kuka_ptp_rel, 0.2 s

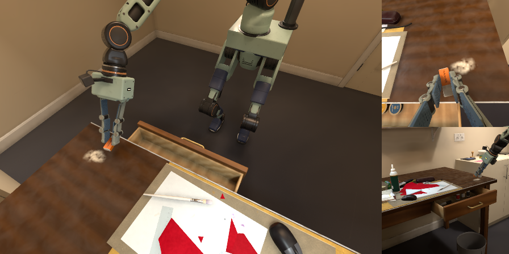R joints 29 59 15 61 13 32 -46, 793 -206 177, 58 11 -81, 20 -98 0, 21. Torso joints 241. Camera 974 160 638, -55 -29 -78, -47 89 0

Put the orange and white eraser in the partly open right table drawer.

PTP_REL {A1 0.10, A2 -6.49, A3 -0.06, A4 13.31, A5 1.22, A6 -7.90, A7 2.07}
GRIP(0.5)
